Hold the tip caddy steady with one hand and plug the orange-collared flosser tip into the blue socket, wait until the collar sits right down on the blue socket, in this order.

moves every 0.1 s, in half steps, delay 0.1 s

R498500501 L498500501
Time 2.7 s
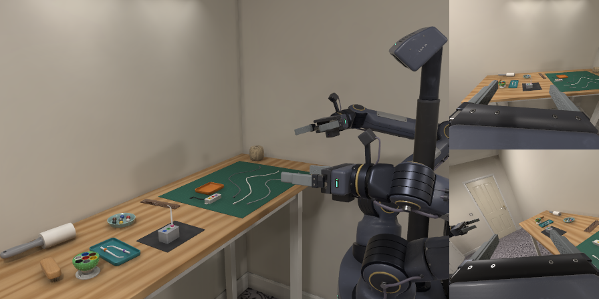C514 R565567576416507446449525583110e688581591 L536565460423507564564514575110e653592421

B501502498
B503508493
B506516486
B510525479
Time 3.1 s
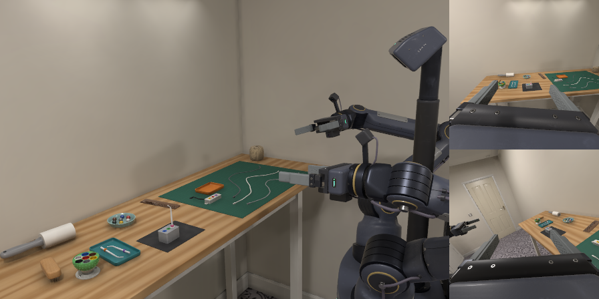C514 R564567575415507448451525584110e687581586 L533565460425507566566514574110e648592417

B513532472
B516539466
B518545461
R496500498 B521550456
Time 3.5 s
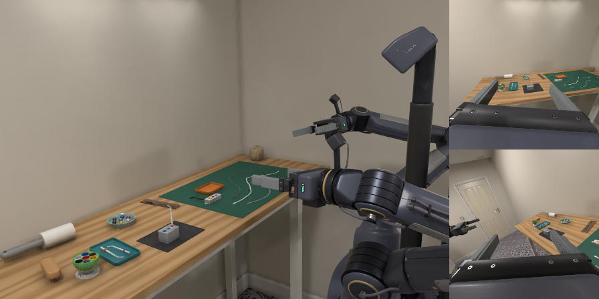C514 R559567567410507457459525588110e683581566 L517565455432507573573514567110e628592402

B524556450
B526560446
B527562445
B528564444
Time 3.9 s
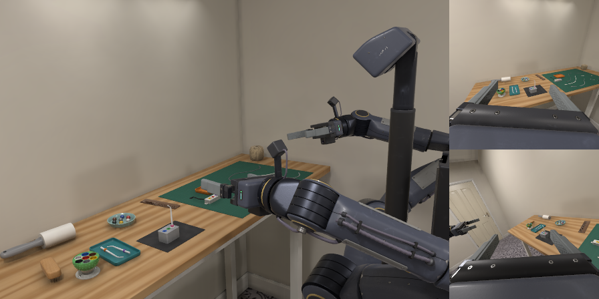C514 R550567555405507471474525593110e672581536 L491565452444507582582514555110e592592382

B528566442
B528566442
B528564443
B527561446
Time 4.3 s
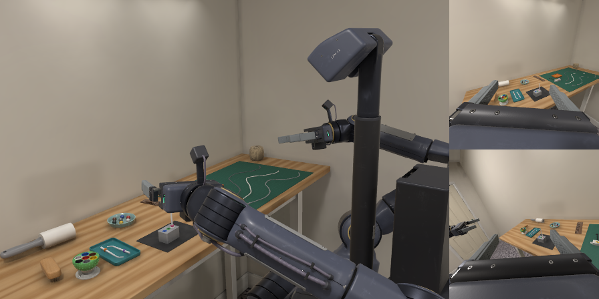C514 R539567545401507486488525596110e660581512 L465565452457507590590513542110e560592370

B526559447
B522553453
B520549456
B517542463
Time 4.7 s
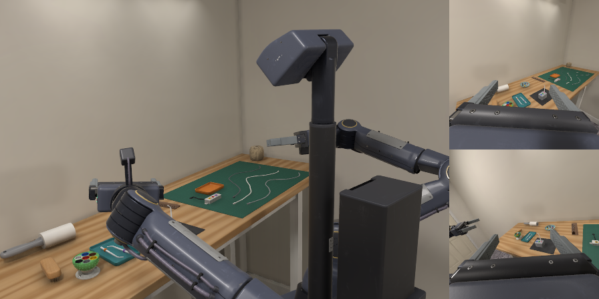C514 R526567537400507502504525597110e637581481 L438565457472507596595513527110e512592360

B515536468
B512530474
B509522481
B506514488
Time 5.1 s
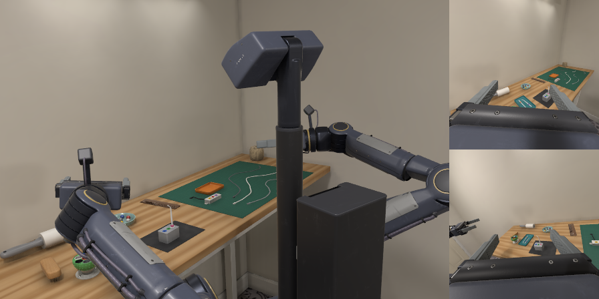C514 R519567534401507510512525596110e625581469 L425565462480507598597513519110e491592358

hold
hold
hold
hold
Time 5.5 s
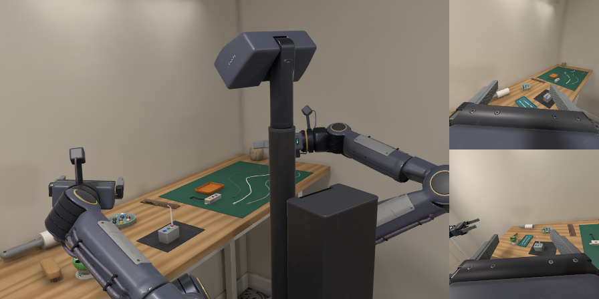C514 R519567534401507511513525596110e624581468 L424565463481507598597514518110e489592358

hold
R490502499 L495504515498500504500
R480506498499502498500 L494508529493500509500
R468514498500504493500 L492512537488500519500
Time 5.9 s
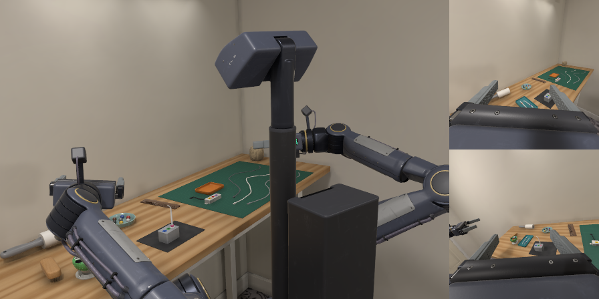C514 R517567534401507512513525596110e623580468 L423566465481508598597517518110e487590359

R460520498501506490500 L489516541482498529500
R451528499502510487500 L487520545474500539500
R442538497502512483500 L487524549469502546500
R440544496500514481500 L487528552466504548500
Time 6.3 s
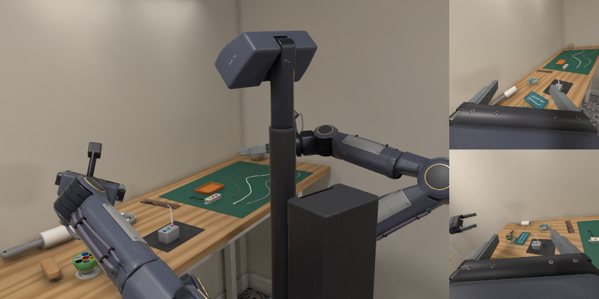C514 R507574533403517518522522595110e618574468 L421570475477520595588545512110e482581362

R443546499500512484497 L487530552466504548494e472452531
R445548497500512484500 L487532552466506548500
R446548499502512483495 L488534551465510546484
R449550500502510483500 L487536549463512543500
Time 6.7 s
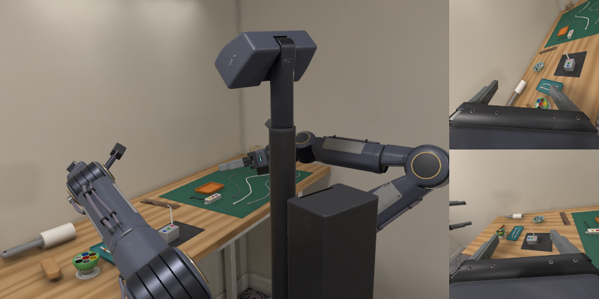C514 R494584532408529527533518593105e610565468 L418577486472536589567574492100e477571370

R449554500500510484497 L487538552461514544483
R450554502501510486500 L487540552463516543500
R452556501501510486497 L487542549462518541489
R453556502501510486500 L488544547461520539500
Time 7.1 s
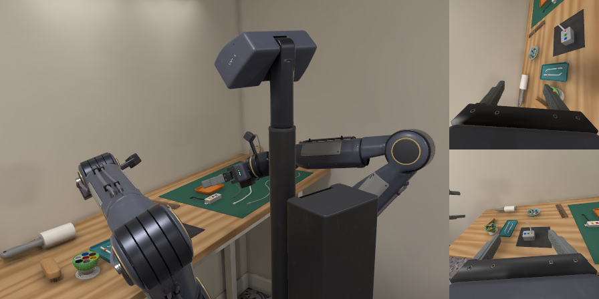C514 R483596532415539534542513590099e598555472 L415586497468551580538584461071e470560381

R456554505501508486497 L489544544462522538488
R460552503501508486500 L488542539465522535500
R464548502500508488500 L489538537468520528500
R465546504500508488497 L491538533467522526489
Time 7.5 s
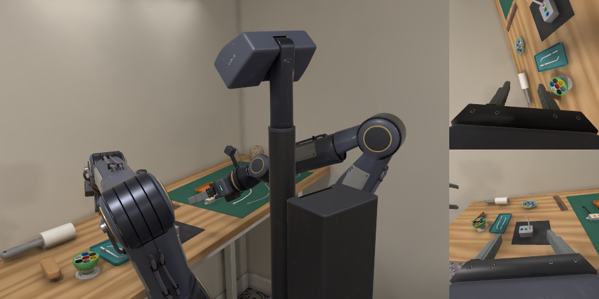C514 R474607533422547540550508587096e582548474 L412595506465563570508576436059e463552393

R466546506502506487500 L491540533467524526500
R466550509501506486500 L491542533465524527488
R465554511499508487500 L491546533463526529500
R463558512500508488497 L490550534461532528491
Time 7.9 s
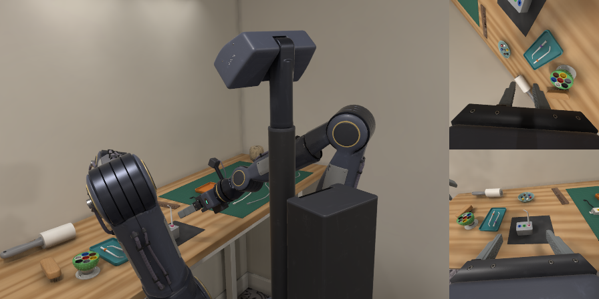C514 R467618535429555545555502584093e564544474 L410605513463573558481555419036e455548406

R468554512499504491500 L490552531460534526500
R474546511e449494551 L492550530459534524494
R480536509e465496558 L493552527458536523500
R484526509e475498547 L493552523460534519500
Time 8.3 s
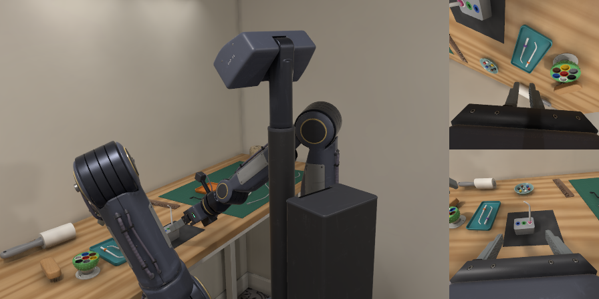C514 R460629538433558546557500582090e550543482 L408616520462582543451523416021e445547420

R489518504e480500533 L493556520464532517500
R495512503e486502520 L492558518472526512500
R498506501e491502512 L493554516485516506500
R500504500e495500508 L495548512
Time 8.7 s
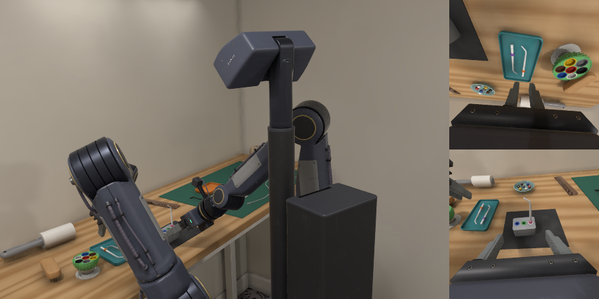C514 R458632539432558546557500583090e547543487 L406628524462587533435500424021e438549433

Re498500504 L497538506498500501500
L498524504
L499512503
L500506500
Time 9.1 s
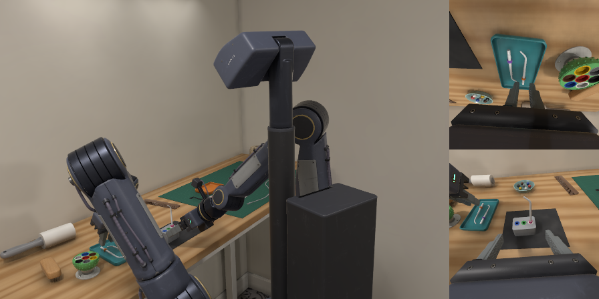C514 R458632539432558546556500583090e547543487 L405635526462587532435500424021e436550437

L502504499
hold
L502498499
hold
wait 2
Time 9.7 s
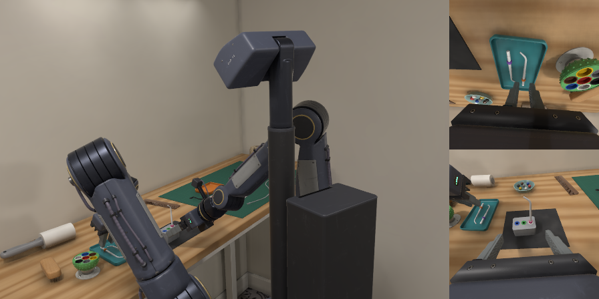C514 R458632539432558546556500583090e547543487 L405635526462587532435500424021e436550437

L503498498
R502498496 L503496498
hold
R502498499
hold
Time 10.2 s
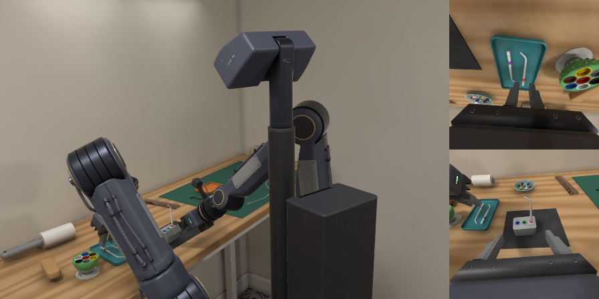C514 R458632539432558546556500583090e547543487 L405635526462587532435500424021e437550437

hold
L500502500
L499506503
L499508503
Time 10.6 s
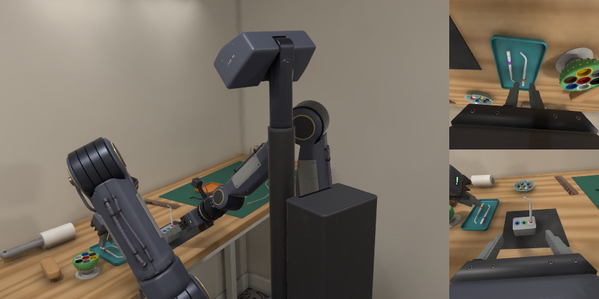C514 R458632539432558546556500583090e547543487 L405636526462587532435500424021e436550437

L499508503
L498508501
L498508501
L498508501
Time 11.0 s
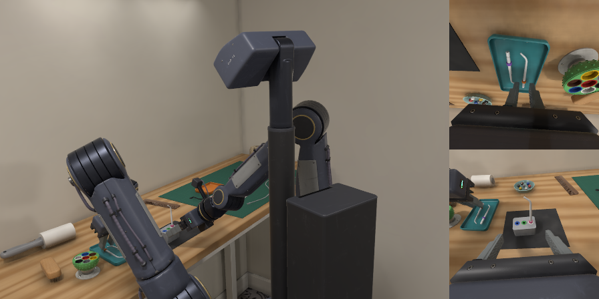C514 R458632539432558546556500583090e547543487 L404638527462587532435500424021e435550439

L499508503
L501508502
L502508499
L502510499
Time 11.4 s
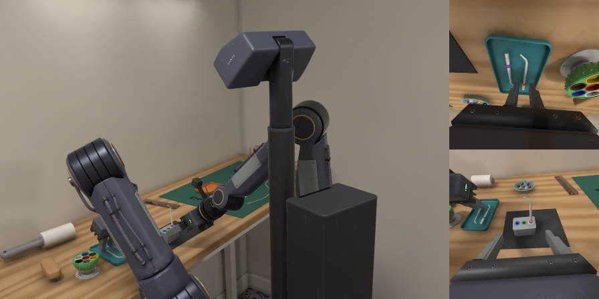C514 R458632539432558546556500583090e547543487 L404640527462587532435500424021e435551440

L500510500
L500508500
L502504499
L502502499
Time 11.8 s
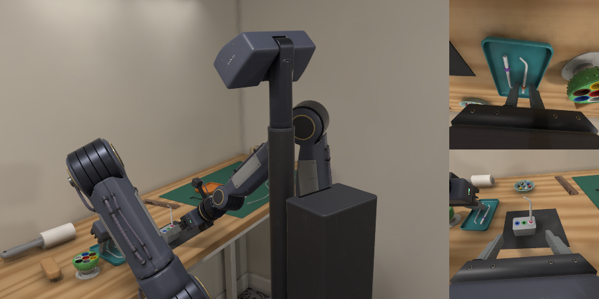C514 R458632539432558546556500583090e547543487 L403642527462587532435500424021e434551441

L502502499
L502504499
L502498499
hold
hold
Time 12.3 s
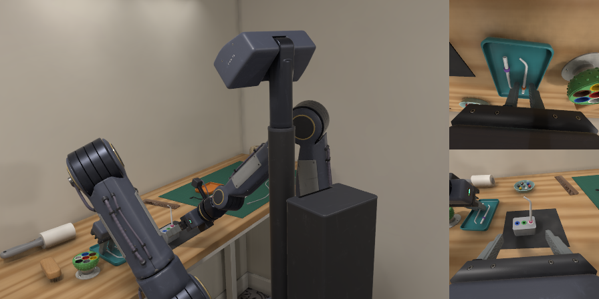C514 R458632539432558546556500583090e547543487 L403642527462587532435500424021e434551441

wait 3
L503498498500502500494
L505498497500502500480
L505498497
hold
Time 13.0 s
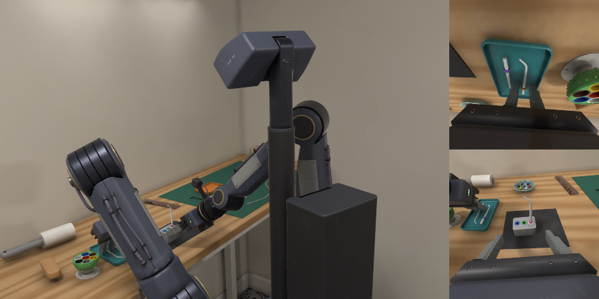C514 R458632539432558546556500583090e547543487 L404642527462587533434500425017e435551441

hold
hold
hold
R500500500500500500496 L502496499
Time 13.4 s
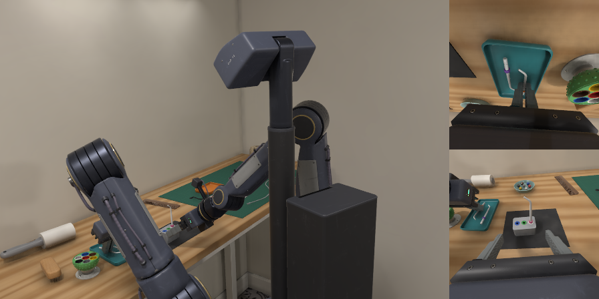C514 R458632539432558546556500583090e547543487 L404642527462587533434500425004e435551441

R495506503 L502486499
R491512508500500500492 L502474499502498499500
R483522515 L505460501501498495500
R476526519500500500496 L510450501504496486500
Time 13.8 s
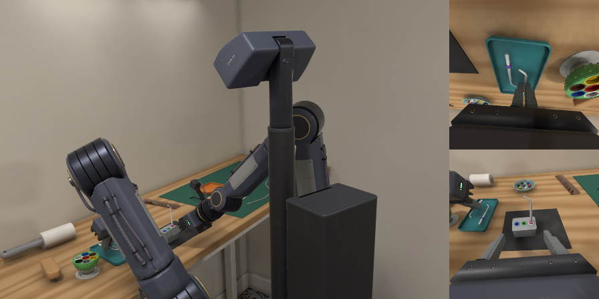C514 R456635541433558546557500582082e543543490 L404637527463587533435501424004e436550438

R475524517 L516448504506490471500
R481518511500500500496 L523452507508484458500
R487512510 L527458510508482451500
R492508507501500502460 L528462512507482449500
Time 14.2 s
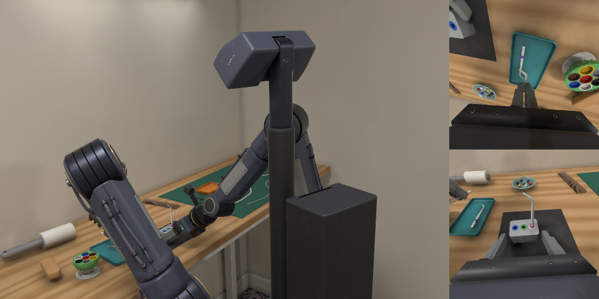C514 R451639544433558546557500582074e536545494 L408628528481592535444519419004e436550435

R497502502501500502460 L531466514505482449500
R502500499500500500460 L535472516502482448500
R502500499500500500490 L537478515499482447500
R502500499500500500490 L537480515496484449500
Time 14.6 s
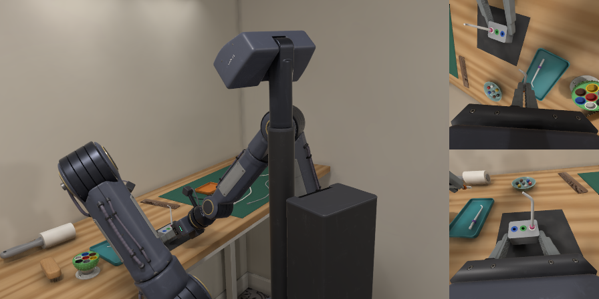C514 R450640545432557546557500582060e534545496 L415621532516592537470540413004e431552437

R502498499500500500490 L541484518493484448500
L542490517489484451500
L543494514488484452500
L543496514485486451500
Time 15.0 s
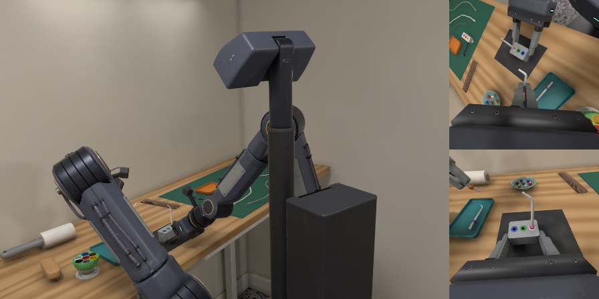C514 R450640545433557546557500582060e534545496 L424619535544583534497540408004e426556443

L543498514482486450500
L546502515481488451500
L547504512479490452500
L544504511478492455500
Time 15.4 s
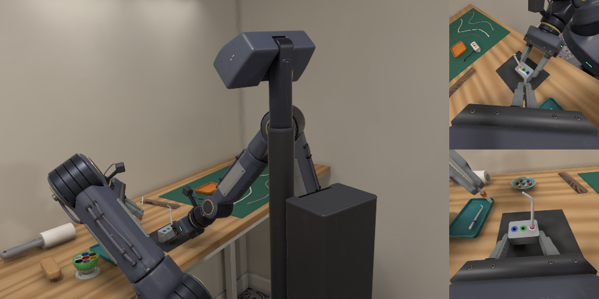C514 R450640545433557546557500582060e534545496 L433619539569566528517523404004e420562451

L540504509479494457500
L537506508480496463500
L536510506484498472500
L536512506490498483500
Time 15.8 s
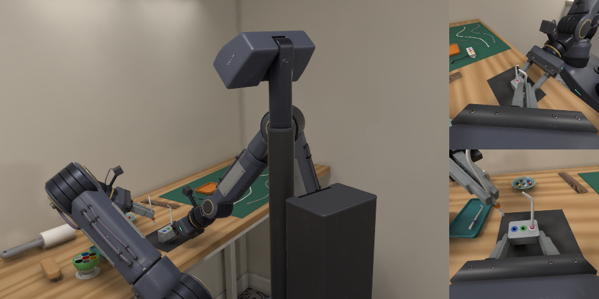C514 R450640545433557546557500582060e534545496 L441621541584549523524503403004e415568457

L533512504495498491500
L524510505
L515506503e495506503
L510504501500500500500
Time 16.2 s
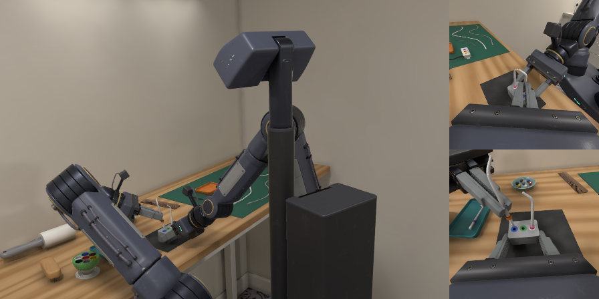C514 R450640545433557546557500582060e534545496 L446623542586546522525500403004e415569458

hold
hold
L502500499
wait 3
L503500501496500509500
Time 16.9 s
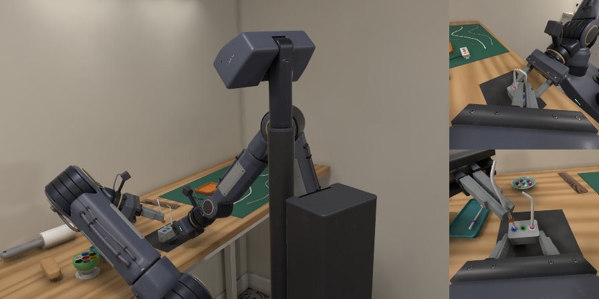C514 R450640545433557546557500582060e534545496 L446624542586546522525500403004e414569458

L504502500495500519500
L504502500494500522500
L504502500493500520500
hold
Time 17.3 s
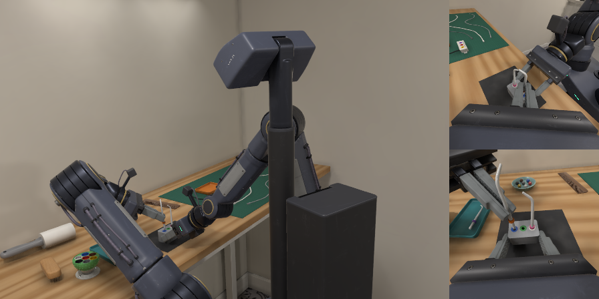C514 R450640545433557546557500582060e534545496 L447625542579558520525499403004e418566458

hold
L500498500501500502500
hold
hold
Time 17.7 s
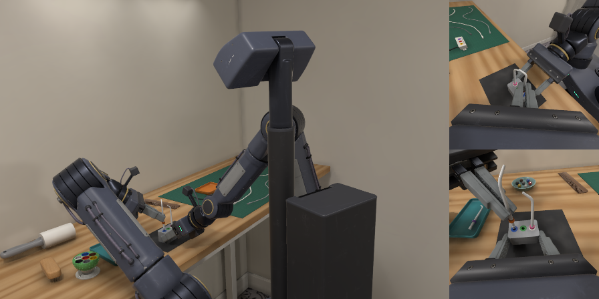C514 R450640545433557546557500582060e534545496 L446625542578560520525499403004e419565458

hold
L503500498
L503502498
L502504499
L502506499
